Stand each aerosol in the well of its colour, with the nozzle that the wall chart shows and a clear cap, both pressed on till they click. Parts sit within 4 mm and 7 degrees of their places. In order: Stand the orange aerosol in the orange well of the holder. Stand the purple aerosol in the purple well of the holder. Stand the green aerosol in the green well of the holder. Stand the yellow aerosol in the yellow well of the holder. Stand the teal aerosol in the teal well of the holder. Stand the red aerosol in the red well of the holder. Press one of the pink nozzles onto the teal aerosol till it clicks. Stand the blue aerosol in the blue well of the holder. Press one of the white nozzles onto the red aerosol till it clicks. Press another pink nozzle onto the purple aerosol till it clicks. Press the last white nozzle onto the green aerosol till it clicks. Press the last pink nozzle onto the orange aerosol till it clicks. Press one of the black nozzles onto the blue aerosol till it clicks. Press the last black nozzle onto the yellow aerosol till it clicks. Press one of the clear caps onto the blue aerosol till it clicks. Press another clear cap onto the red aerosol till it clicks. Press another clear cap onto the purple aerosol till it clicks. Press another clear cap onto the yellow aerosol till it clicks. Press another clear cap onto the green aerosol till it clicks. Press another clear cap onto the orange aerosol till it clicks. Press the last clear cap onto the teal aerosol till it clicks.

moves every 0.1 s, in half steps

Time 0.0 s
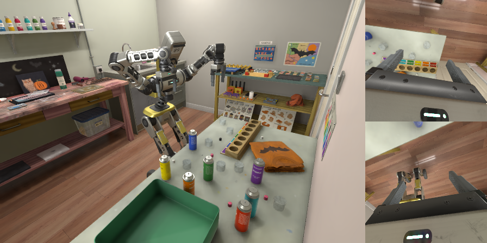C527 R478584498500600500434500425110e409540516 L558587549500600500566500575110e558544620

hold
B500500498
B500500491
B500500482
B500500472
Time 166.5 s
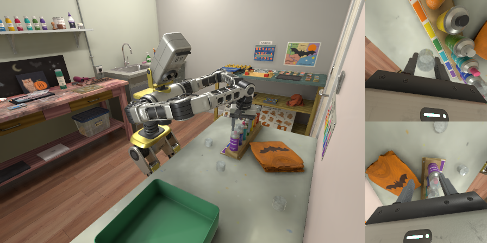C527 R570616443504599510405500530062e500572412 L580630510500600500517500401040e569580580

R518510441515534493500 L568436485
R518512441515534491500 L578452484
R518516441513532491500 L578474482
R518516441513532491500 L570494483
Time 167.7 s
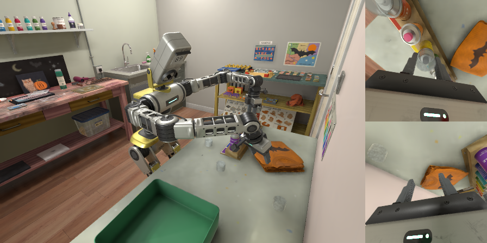C527 R581627404540589522451500587062e487584394 L603627504500600500517500401043e573580569

R520526436506532484500
R520528436506532484500
R518528435506534484500
R519528434504534484500
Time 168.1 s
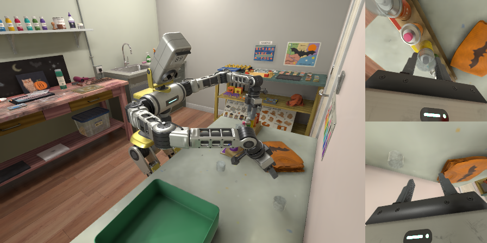C527 R586633388557581513478500597062e484589392 L603627504500600500517500401043e573580569

R519528434502532484500
R516532435500532484500
R516534437500530484500
R513532445499526486500
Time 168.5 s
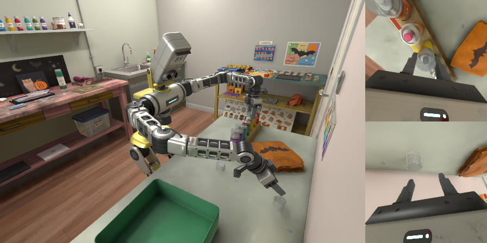C527 R590640374568574499501500600062e483594391 L603627504500600500517500401044e573580569

R510526465499518492500
R505518486498508496500
R502514498
R500510500500500500500
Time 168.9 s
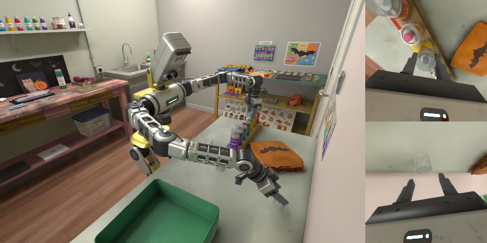C527 R591645369570571493510500600062e483597392 L603627504500600500517500401044e573580569

hold
R502502500
hold
hold
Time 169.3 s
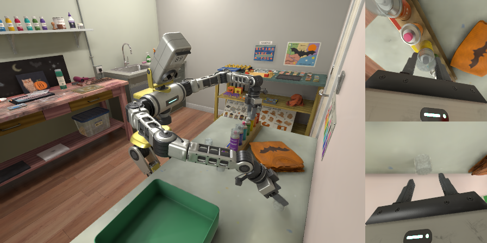C527 R591645369570571493510500600062e483597392 L603627504500600500517500401044e573580569

L500518502
R500500500 L500530502
L500536500
L500544500
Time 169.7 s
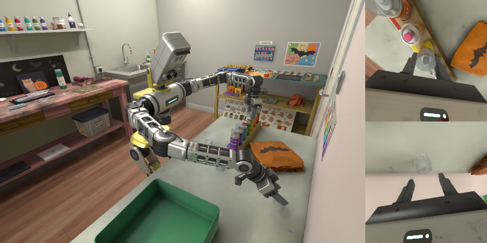C527 R591645369571571493510500600062e483597392 L603627504500600500517500401044e573580569

L500546502
hold
hold
hold
R506528499
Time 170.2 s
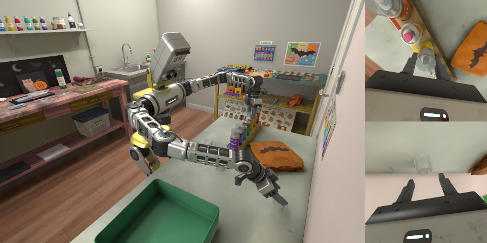C527 R591645369571570493510500600062e483598392 L603627504501600500517500401044e573580569

R506552497502500500500 L500542502
R506558497 L500524500
R506542499 L500506502
R504522500 L500502502
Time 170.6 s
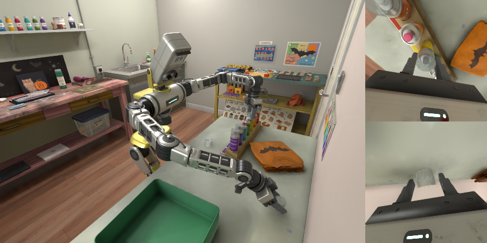C527 R591656369570571494510499600062e485603394 L603627504500600500517500401044e573580569

hold
L500500500
R500500500500500500473 L500500500500500500518
hold
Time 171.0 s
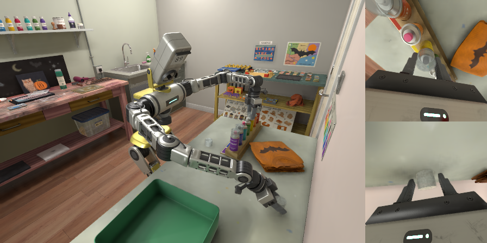C527 R592656369571571494509500600045e485604394 L603627504500600500517500401058e573580570

hold
hold
R500500500 L500498500
R499490506 L500478500e498484498
